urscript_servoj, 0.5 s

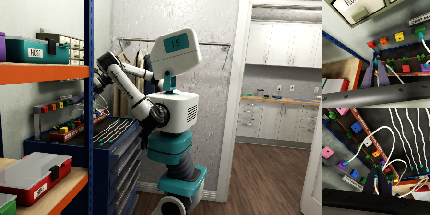R joints 118 24 -97 62 -57 74 -29, 614 -58 207, 27 49 -83, -92 39 -7, 12. L joints 138 8 -121 89 -88 95 -97, 554 171 207, 52 59 -62, 45 -81 -38, 12. Torso joints 338. Base. Camera -364 1088 427, 39 -90 -18, -91 -41 6
servoj([2.0520, 0.4237, -1.6990, 1.0845, -0.9918, 1.2834, -0.5079]) # right
rq_move(232) # right
servoj([2.4127, 0.1473, -2.1158, 1.5597, -1.5443, 1.6652, -1.6848]) # left
rq_move(232) # left
set_torso([0.338])
set_base([0.000, 0.000, 0.0000])

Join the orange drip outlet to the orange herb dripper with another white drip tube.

servoj([1.8745, 0.5209, -1.7224, 1.2358, -0.9958, 0.9429, -0.4721]) # right
rq_move(254) # right
servoj([2.2962, 0.2063, -2.1659, 1.4733, -1.6869, 1.4612, -1.9154]) # left
rq_move(255) # left
set_base([0.000, 0.000, 0.0001])
